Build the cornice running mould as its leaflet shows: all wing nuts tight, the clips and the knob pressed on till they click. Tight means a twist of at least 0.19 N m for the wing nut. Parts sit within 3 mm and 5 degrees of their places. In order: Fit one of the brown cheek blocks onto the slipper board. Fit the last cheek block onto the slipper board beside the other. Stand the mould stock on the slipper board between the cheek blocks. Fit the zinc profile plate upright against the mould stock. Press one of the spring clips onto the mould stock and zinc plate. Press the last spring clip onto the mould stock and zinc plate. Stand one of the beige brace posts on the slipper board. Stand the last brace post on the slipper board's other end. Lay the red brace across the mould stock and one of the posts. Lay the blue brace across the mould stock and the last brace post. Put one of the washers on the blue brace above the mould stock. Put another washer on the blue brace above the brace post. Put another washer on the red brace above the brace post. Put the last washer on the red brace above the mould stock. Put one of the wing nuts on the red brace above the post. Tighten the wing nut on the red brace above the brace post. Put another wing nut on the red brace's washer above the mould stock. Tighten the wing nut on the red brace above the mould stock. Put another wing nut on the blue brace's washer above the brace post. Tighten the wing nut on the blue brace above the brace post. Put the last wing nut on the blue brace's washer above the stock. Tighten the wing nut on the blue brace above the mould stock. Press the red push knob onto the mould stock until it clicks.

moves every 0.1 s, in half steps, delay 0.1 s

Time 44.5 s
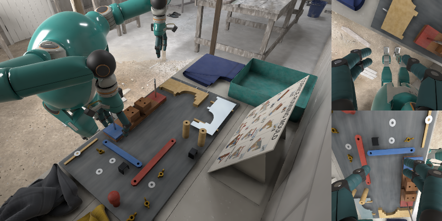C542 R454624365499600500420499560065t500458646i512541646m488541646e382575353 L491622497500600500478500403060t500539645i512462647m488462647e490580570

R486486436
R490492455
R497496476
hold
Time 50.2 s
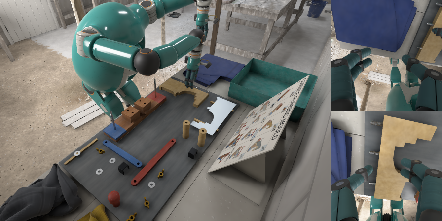C542 R531654473500600500460500408055t500463645i512535646m488536646e481595418 L544622525500600500454500411060t500539645i512462647m488462647e544581597

hold
hold
R500500500500500500500
R501504498
R500518497
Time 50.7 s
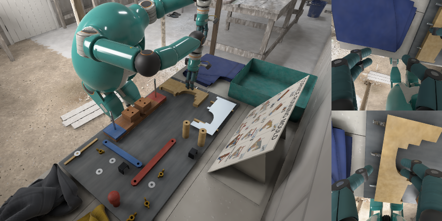C542 R531655473500600500461500408055t500463645i512535646m488536646e481595418 L544622525500600500454500411060t500539645i512462647m488462647e544581597

R500534494
R498540496
R500536497
R500526500
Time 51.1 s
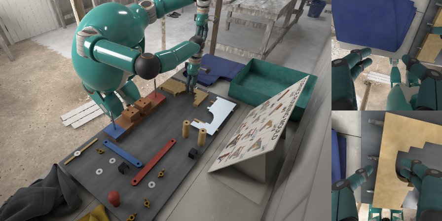C542 R531662472500600500461500408055t500463645i512535646m488536646e481600417 L544622525500600500454500411060t500539645i512462647m488462647e544581597

R500516500
R500508500e502496501
R500504500500498500500
hold
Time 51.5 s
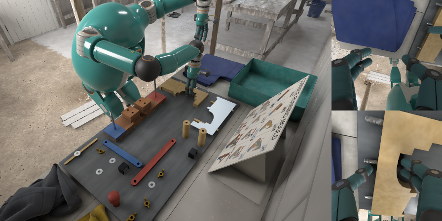C542 R531665472500600500461500408055t500464645i512535646m488536646e481600418 L544622525500600500454500411060t500539645i512462647m488462647e544581597

R500504500500500500500
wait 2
R500502500i500500501
Rt500504500i500496500m500496500
Rt500512500i500488500m500488500
hold
